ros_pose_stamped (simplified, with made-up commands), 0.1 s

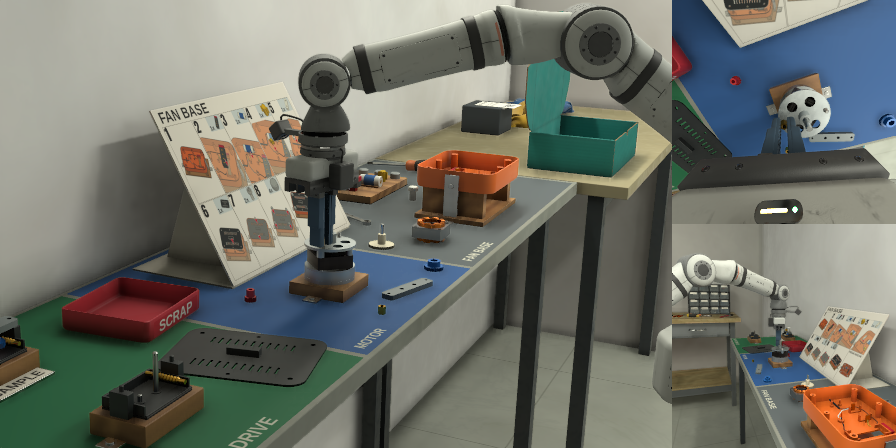R 553 477 90, 0 0 -100, 6 -100 0, 9. Camera -414 1533 498, 64 -72 -26, -74 -67 2
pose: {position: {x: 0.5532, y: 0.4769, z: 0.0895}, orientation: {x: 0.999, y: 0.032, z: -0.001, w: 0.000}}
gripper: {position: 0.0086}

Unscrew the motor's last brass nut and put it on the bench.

pose: {position: {x: 0.5534, y: 0.4770, z: 0.0902}, orientation: {x: 0.978, y: 0.208, z: -0.001, w: 0.000}}
gripper: {position: 0.0000}
